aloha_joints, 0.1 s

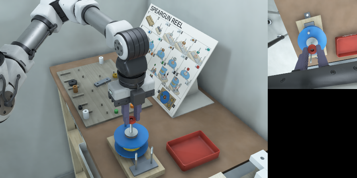R joints -35 110 76 128 66 89 7, 536 -196 1005, 0 1 -100, 98 -21 0, 22. Torso joints 614. Base. Camera 191 -638 1503, 51 64 -58, 78 -62 0
[-0.610, 1.914, 1.326, 2.232, 1.155, 1.551, 0.124, 0.20, 0.614, 0.000, 0.000, 0.000]

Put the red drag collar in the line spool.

[-0.608, 1.908, 1.342, 2.240, 1.171, 1.541, 0.120, 0.00, 0.614, 0.000, 0.000, 0.000]
